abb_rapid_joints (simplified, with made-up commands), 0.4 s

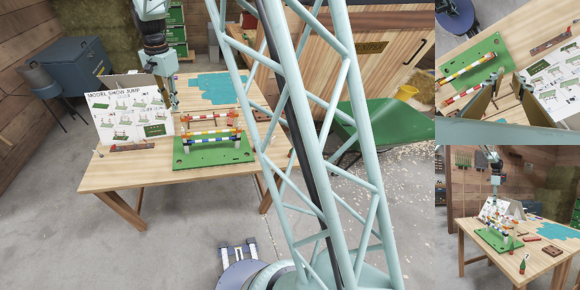R joints -34 37 88 -1 56 60, 726 459 281, 0 -1 -100, 44 90 -1, 31. Torso joints 146. Base. Camera 58 213 754, 66 3 -75, 4 -100 0
MoveAbsJ [-33.7,36.6,88.1,-0.8,55.7,59.9], v10, fine, tool0;
g_MoveTo 31.4;
Set_torso [146.4];
Set_base [0.0,0.0,0.0];

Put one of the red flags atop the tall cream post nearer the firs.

MoveAbsJ [-38.0,39.8,84.5,-0.1,55.6,35.5], v200, fine, tool0;
